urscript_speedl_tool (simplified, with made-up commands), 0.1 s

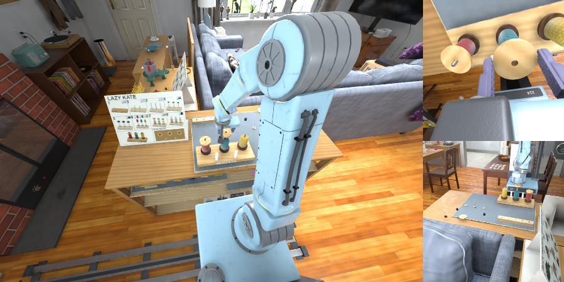R 44 513 462, -3 98 20, 99 0 14, 55. Base. Head -10 52. Camera 716, 0 79 62, 100 0 0

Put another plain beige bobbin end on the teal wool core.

speedl(in_tool([-0.016, 0.005, 0.058, 0.00, 0.00, 0.00]), a=5)
rq_move(94)
set_base([0.000, 0.000, 0.00])
set_head([0.00, 0.00])
